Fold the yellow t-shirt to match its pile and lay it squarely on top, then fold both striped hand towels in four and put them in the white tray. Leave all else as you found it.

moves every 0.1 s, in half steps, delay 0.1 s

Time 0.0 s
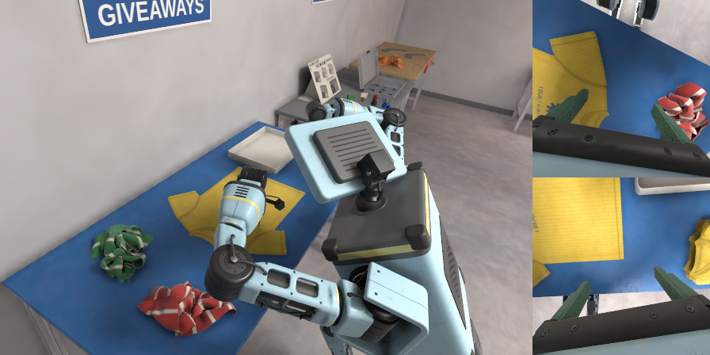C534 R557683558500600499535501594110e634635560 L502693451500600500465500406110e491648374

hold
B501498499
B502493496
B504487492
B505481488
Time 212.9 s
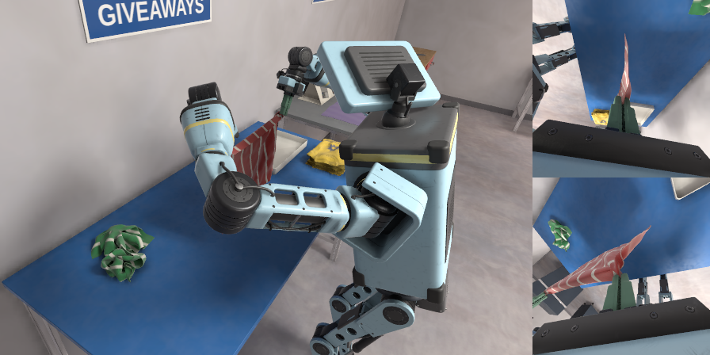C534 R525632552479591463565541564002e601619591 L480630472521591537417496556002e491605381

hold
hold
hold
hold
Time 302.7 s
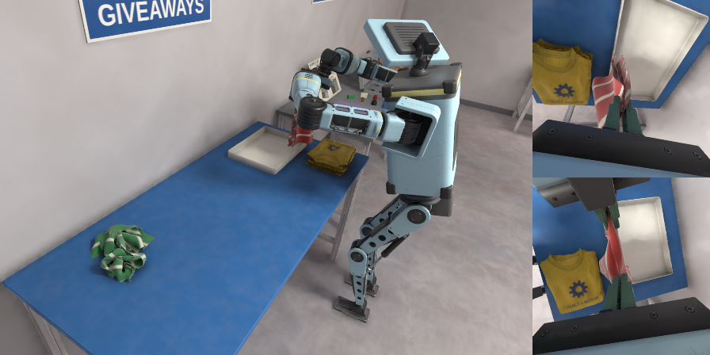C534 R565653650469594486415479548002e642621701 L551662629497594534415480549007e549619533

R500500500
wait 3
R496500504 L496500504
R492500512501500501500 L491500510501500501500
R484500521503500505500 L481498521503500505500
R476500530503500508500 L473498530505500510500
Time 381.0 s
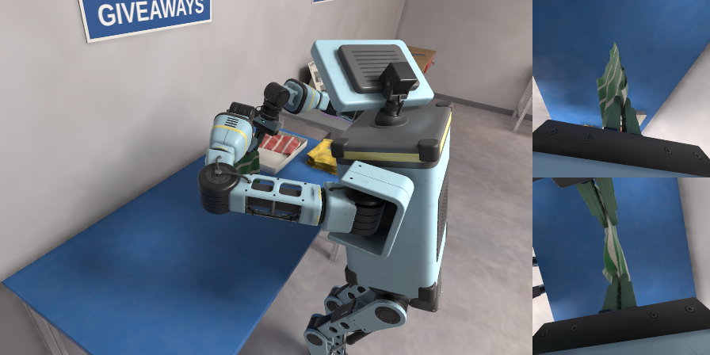C534 R502659534469594485415480549004e580625584 L490658514497594535415479549004e484622418

B500458499
B499459499
B499459500
B500459500
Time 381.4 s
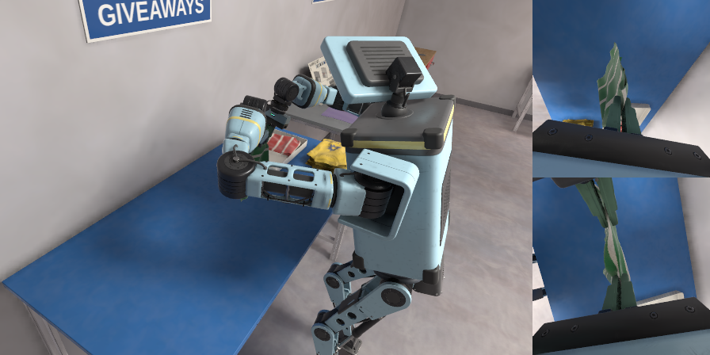C534 R511659549469594485415480549004e590625600 L500658529497594535415479549004e493622434

B500459500
B500460499
B500461499
B500461500
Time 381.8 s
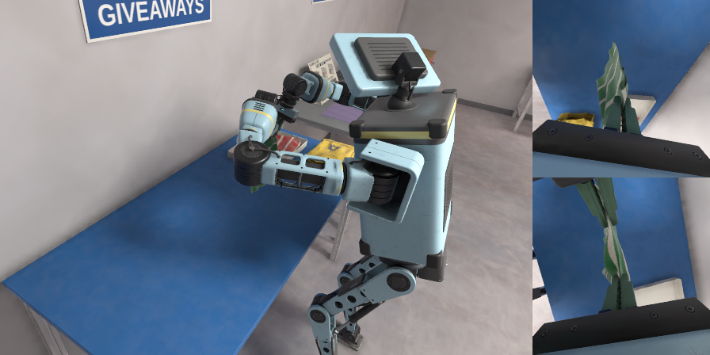C534 R520659564469594485415480549004e599625615 L508658544497594535415479549004e501622449

B500462500
B500462500
B500463499
B500464500
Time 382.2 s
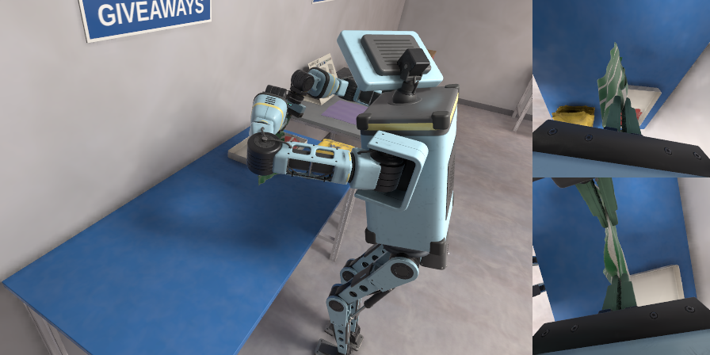C534 R527659577469594486415480549004e605625625 L516658557497594535415479549004e508622460

B499466500
B499467500
B500468499
B500469499
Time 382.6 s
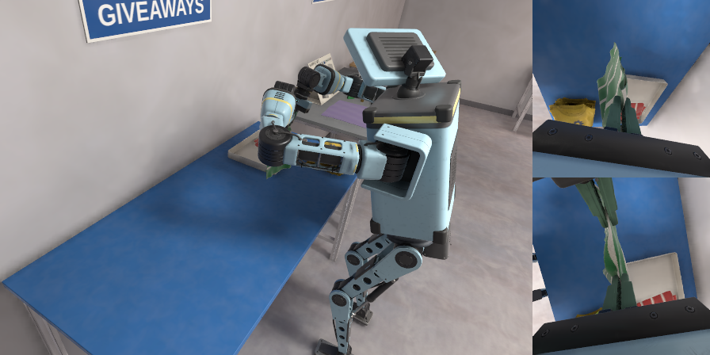C534 R535659589469594486415480549004e613625638 L523658569497594535415479549004e515622473

B500470500
B500471500
B500472500
B500474500
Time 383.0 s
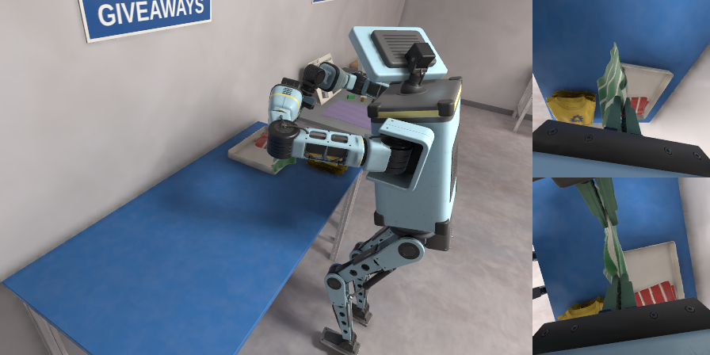C534 R542659600469594486415480549004e620625649 L530658580497594535415479549004e522622484

B500476500
B500478500
B500479500
B500481500
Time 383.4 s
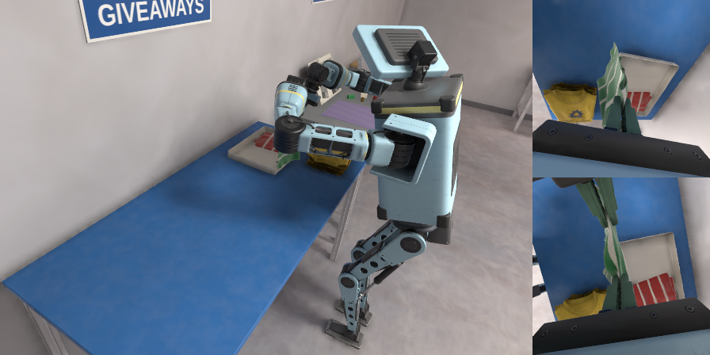C534 R547659610469594486415480549004e626625660 L536658590497594535415479549004e528622495

B500482499
B500484499
B500486500
B500488500
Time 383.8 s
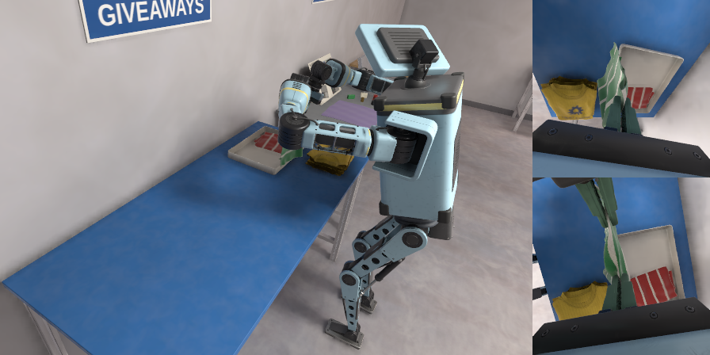C534 R551659616469594486415480549004e629625665 L539658596497594535415479549004e531622500

B500489500
B500491500
B500493500
B500495500
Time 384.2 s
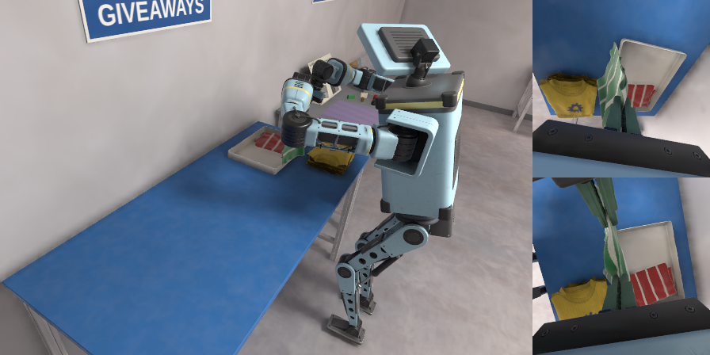C534 R553659620469594486415480549004e631625669 L541658600497594535415479549004e533622504

hold
hold
hold
R495500503500500500500 L495500503501500501500
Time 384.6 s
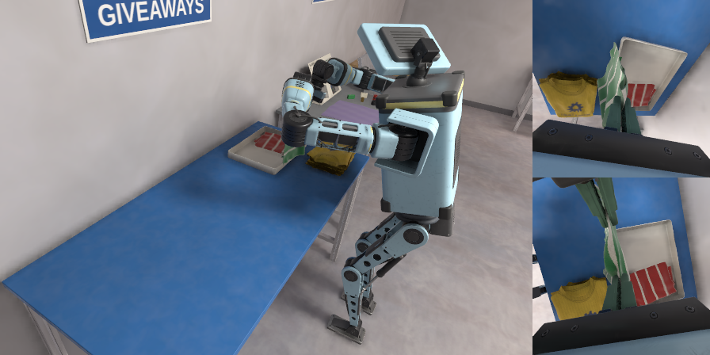C534 R553659620469594486415480549004e632625670 L541658600497594535415479549004e534622505

R488500508501500501500 L489500506
R477500514503500505500 L477502511502500504500
R466500517505500507500 L464502516503498508500
R452502524508500509500 L452500524505498512500
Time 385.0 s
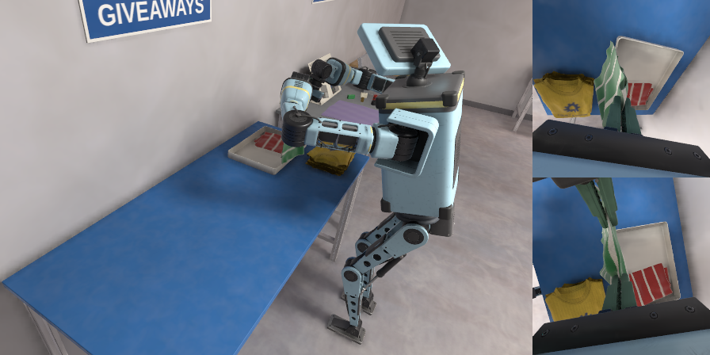C534 R550659622467593487416477549004e631625670 L538658602495593536416477549004e534622506

R442502532509500514500 L441500530506498514500
R437502535508500515500 L437500532508500515500
R437502535508502515500 L438502533509500516500
R437502535509502516500 L438502533509498516500
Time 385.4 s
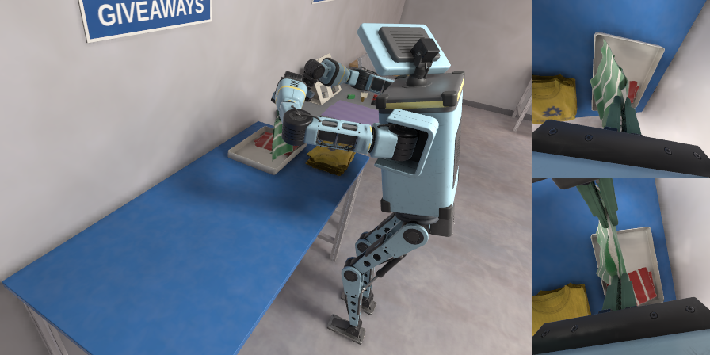C534 R536659629457590492419466547004e627626666 L524658610485590541419465547004e535623510

R437502535511500518500 L438500533509498516500e504496520
R438502533511500515500 L438500533508500518500
R438502533511500515500e485498484 L438498533508500518500
R437504535511500518500e484500485 L439502532509500516500
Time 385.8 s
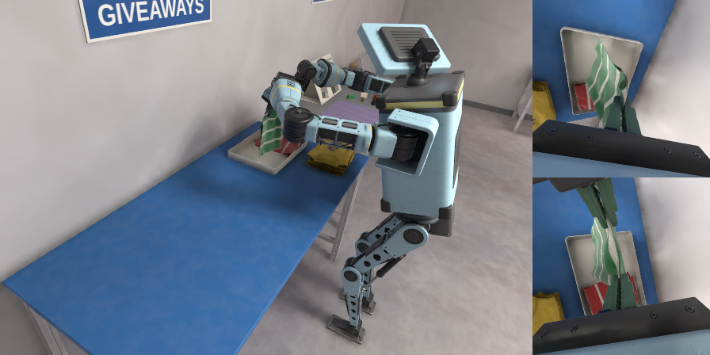C534 R524659635449586498422455544004e624626664 L513658616476585546423454544004e536622513

R438506536511500518500e485504484 L440504534511500518500
R440508534511500518500 L440508534510498519500
R438508536510500519500 L440506534510498519500
R440514534510500519500 L441512533511500518500
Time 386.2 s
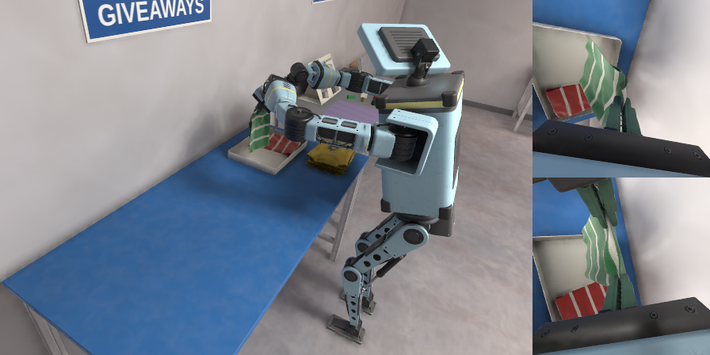C534 R510661644437578504429441540004e619627658 L498659624464578552430441540004e538624521

R440516534511500518500 L441514533511500518500
R440516534511502518500 L441518533511500521500
R441516533510502519500 L441518533511500521500
R449516530508502518500 L451516528509500516500
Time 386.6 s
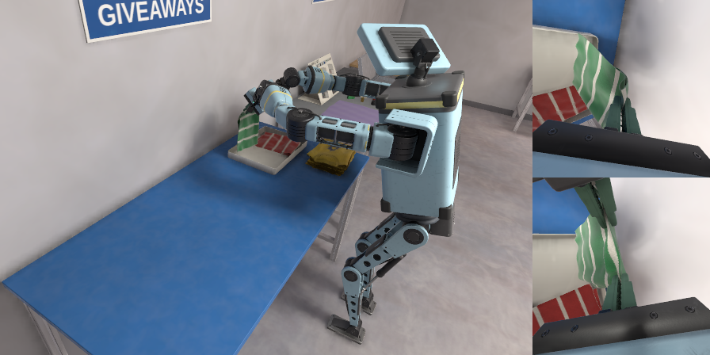C534 R499664650429570509437431536004e615630653 L487662630456569557437431536004e540627526

R460514523508500515500 L462512522509500514500
R474510517508500509500 L474508514506500511500
R484506509505502507500 L484506509
R493502505 L493500505502500504500
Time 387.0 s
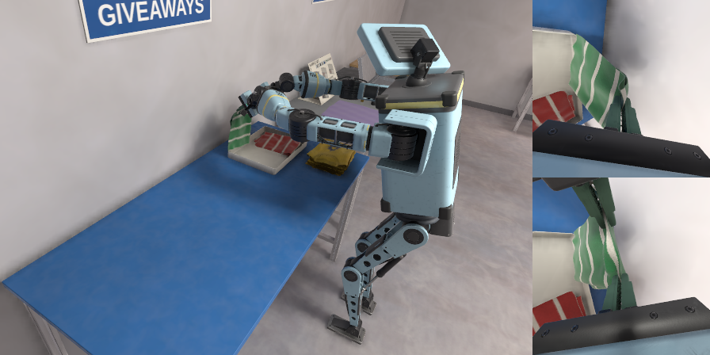C534 R491666655423562512444424532004e610632646 L480665635450562560444424532004e543631533

L499500501
hold
hold
hold
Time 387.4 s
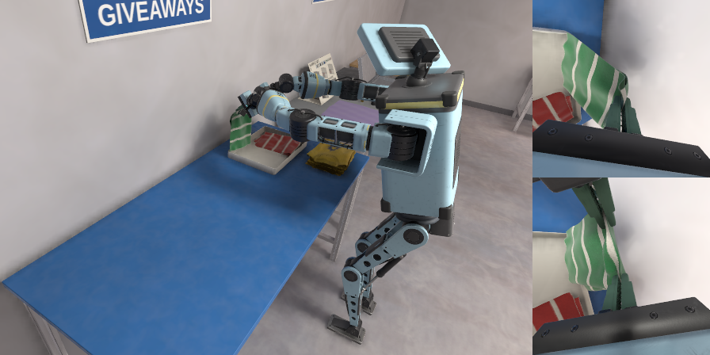C534 R491666655422562513444423532004e610632646 L479665635450562561444423532004e543631533

R500504500 L500504500
R500510500 L500508500
R501518499 L501518499
R504526498 L504526498
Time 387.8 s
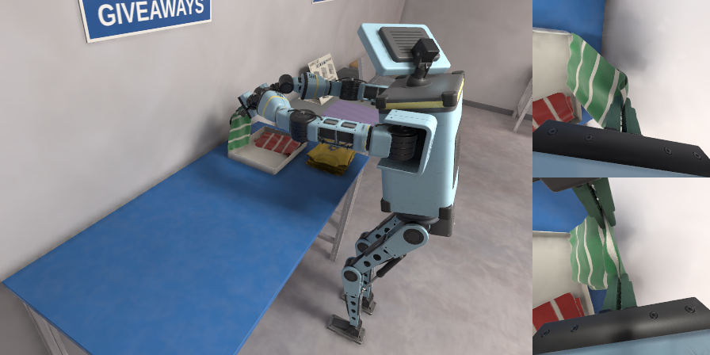C534 R491668655423562513444424532004e610633646 L479666635450562561444423532004e543631533

R508534497 L507534495e497510492
R511538494 L511538494
R512538492 L514538491
R516536491 L518540489
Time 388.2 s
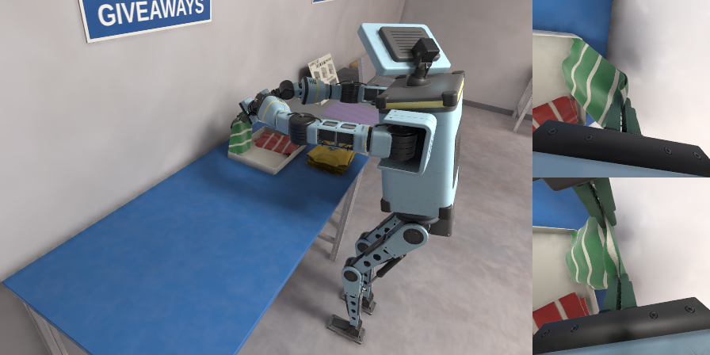C534 R493676653423562513444424532004e613638648 L482675633450562561444423532004e543635530

R522534490e518514522 L522534487499500499500
R526530486500500497500e520510523 L526532486498500496500
R532528483497500495500 L532526483497500495500
R534528480495500493500 L534528480495500493500
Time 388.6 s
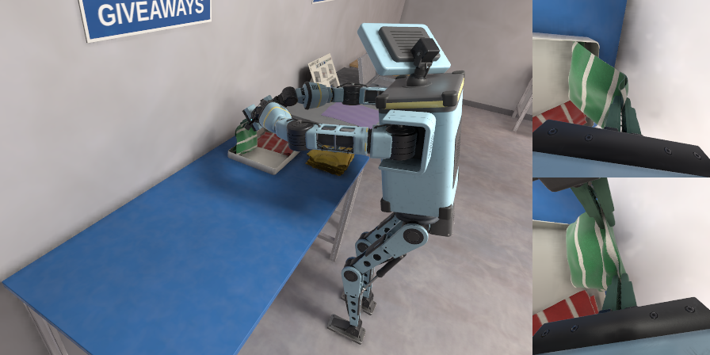C534 R499683650424564512443425533004e617641653 L487681630451564560442425533004e541639525

R534526483495500493500 L534526480495500493500
R533528481497498492500 L533528481495500493500
R532530483497500492500 L532530483497500492500
R532530483497500492500 L530530481497500492500
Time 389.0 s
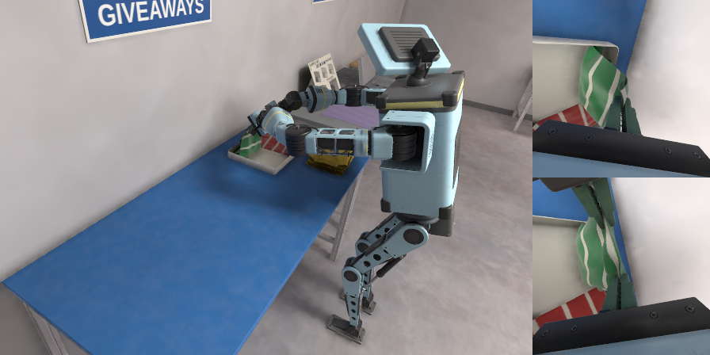C534 R506689646427568510438429535004e621644656 L494687626455568558438429535004e540641520

R532530483495500493500 L532530483495500493500
R532530483495500493500 L532528483495500493500
R530530484495500490500 L532530483495500490500
R530530484495500490500 L530532481495500490500
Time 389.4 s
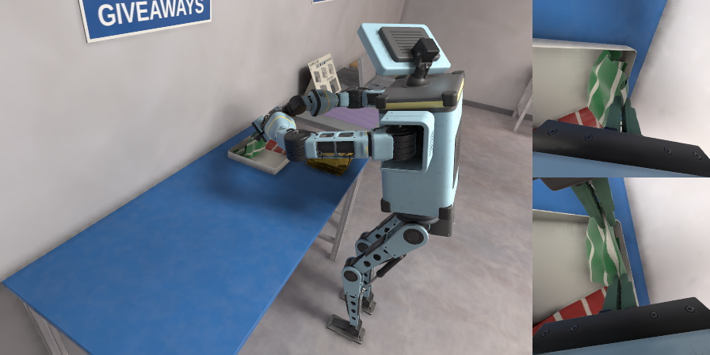C534 R512695643431572508435433537004e624647658 L500693623458572556435433537004e540643517

R530530481495500490500 L530532481495500490500
R532532483495500490500 L532532483494500489500e498504490
R530532484494500489500 L532532483494500489500
R530534484494500489500 L529532483494500489500
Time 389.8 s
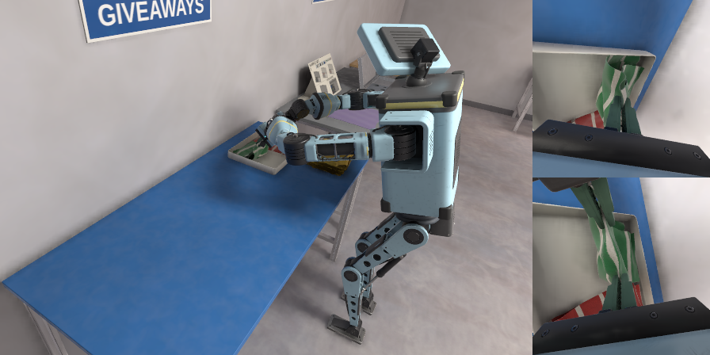C534 R518701639436577505431440540004e626649660 L507700619464577553430440539004e539646514

R529534483494500489500 L529534483494500489500
R527534484494500489500e506504503 L527532484494500489500
R522528487494500489500 L523528486492500491500
R519520490497498492500 L519524488494500492500
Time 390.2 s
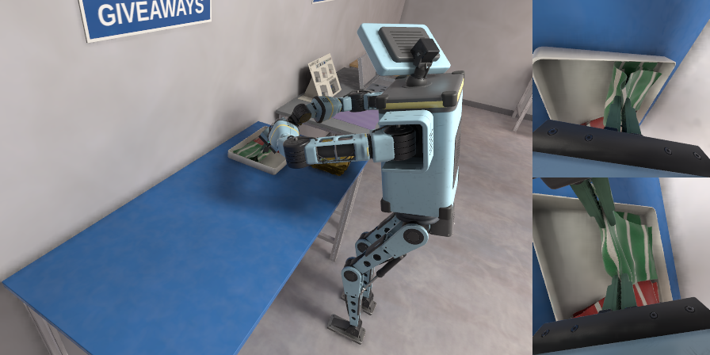C534 R524709635442582501426447543004e628651660 L513707616470582549426447542004e540648513

R514516494497498495500 L515518492497500495500
R508510497498500496500 L507510495498500496500
hold
L500500500
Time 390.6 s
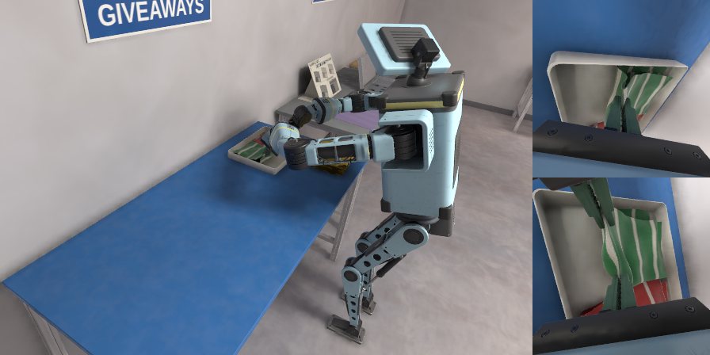C534 R527711634446584499424451543004e628652660 L515710614473584548424451543004e540649512

hold
R500500500
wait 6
R501500501499500499500 L501502499499500499500
R503502500
R504506501 L504506498
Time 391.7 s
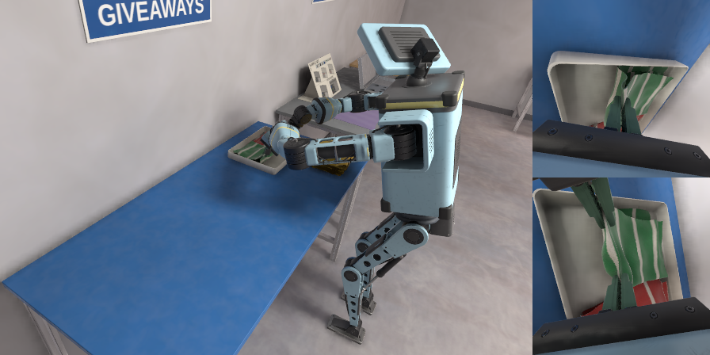C534 R527711634446584499424452543004e628652660 L516710614473584547424452544004e540649512

R506508500500500497500 L507508498499500499500
R507510498 L508510497498500496500
R507508498499500499500 L507510498
R508510497497500497500 L505510497497500497500
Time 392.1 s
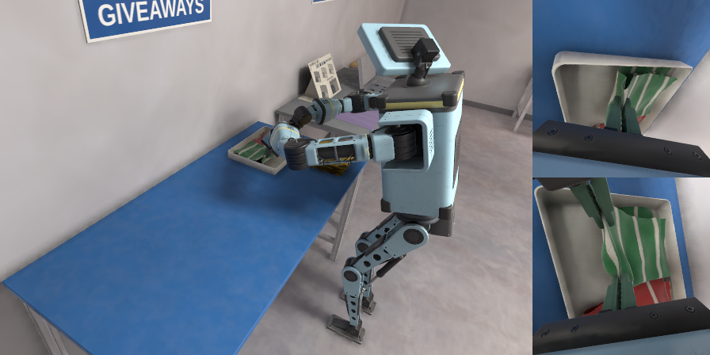C534 R528713634447585499423453543004e629653660 L517711614474585547424453544004e540650512

R507508498 L508510497
R507508498500500497500 L508508497499500499500
R508508497500500497500 L508510497498500496500
R508508497498500496500 L507508495
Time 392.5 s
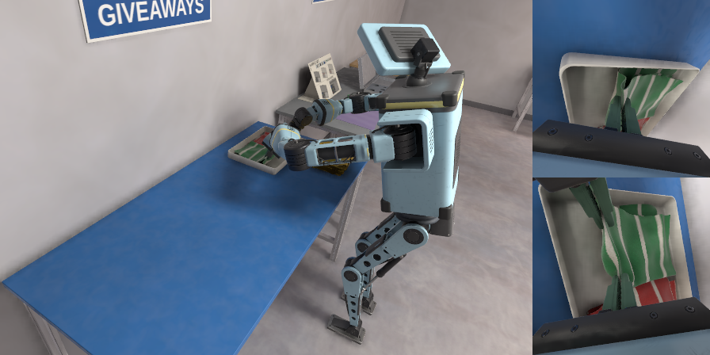C534 R530715633448586498423455544004e630654660 L519713613476586546423454544004e541651512

R510510498 L508508497
R508510497 L508508497499498499500
R508508497499500499500 L508508497497500497500
R508508497498500496500 L508508497498500496500
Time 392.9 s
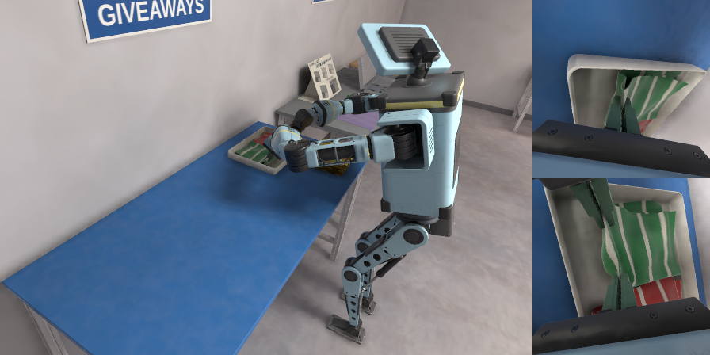C534 R532717633450586497422456544004e630655661 L520715613477586545422456544004e541652512

R510508498 L508508497
R508508497 L508508497499500499500
R508508497499500499500 L510508495499500499500
R510508498 L510508495497500497500
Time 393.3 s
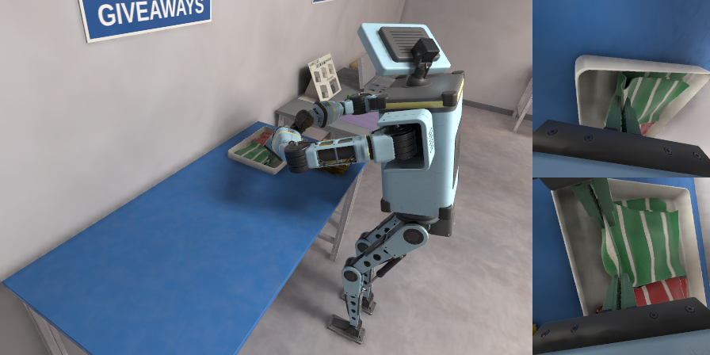C534 R533718632451587496421458545004e631655661 L522717612478587544421458545004e541652512

R508506497499500499500 L507506495
R506504500500500497500 L504504498500500497500
R503502500
L501502499
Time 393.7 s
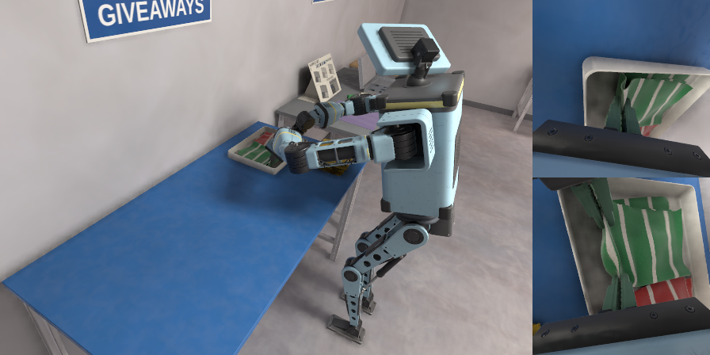C534 R535720631452588496421459545004e632656661 L524718611480588543421459545004e541653512

L501500499
hold
R500500500500500500510 L500500500500500500510
R501498499499500499507 L500498500499500499506
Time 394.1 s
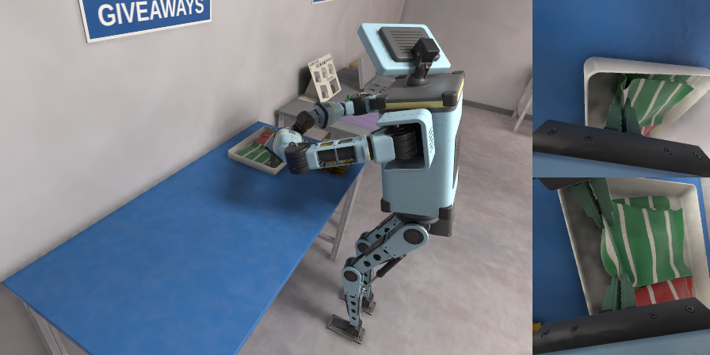C534 R535720631452588496421459545004e632656661 L524718611480588544421459545004e541653511

R504496498497500497517 L501496499497500497512
R504492498497500495500 L504492498498500496500
R505492497497500495500 L507492498497500495500
R505490494497500495500 L507490495497500495500
